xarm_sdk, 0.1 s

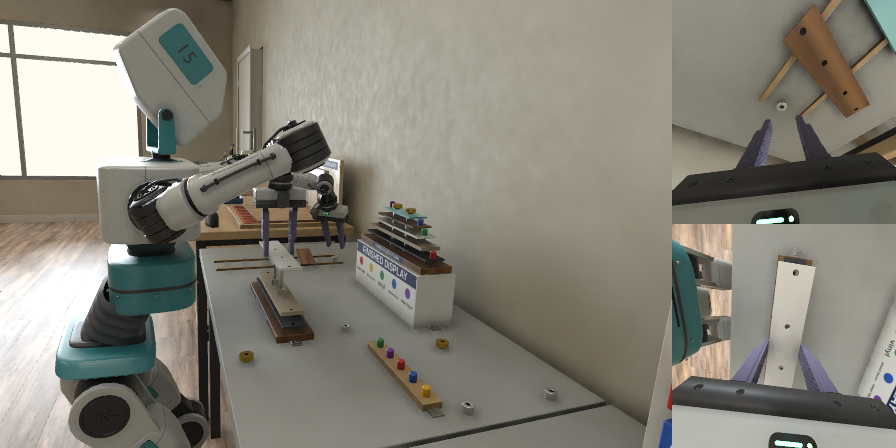R 348 -62 167, 0 0 -100, 100 -9 0, 55. L 699 341 65, 32 26 -91, -64 77 0, 45. Base. Camera -3 -1174 477, 41 89 -20, 91 -41 4
right.set_servo_cartesian([347.7, -62.4, 167.0, -179.9, -0.1, 84.9])
right.set_gripper_position(368)
left.set_servo_cartesian([699.3, 340.9, 65.2, -180.0, 24.4, -140.2])
left.set_gripper_position(298)
base.move(0.0, 0.0, 0.0)

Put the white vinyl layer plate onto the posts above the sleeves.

right.set_servo_cartesian([347.8, -62.4, 158.0, -179.8, -0.1, 84.9])
right.set_gripper_position(301)
left.set_servo_cartesian([699.3, 340.8, 65.2, -180.0, 24.4, -140.2])
base.move(0.1, 0.0, 0.0)
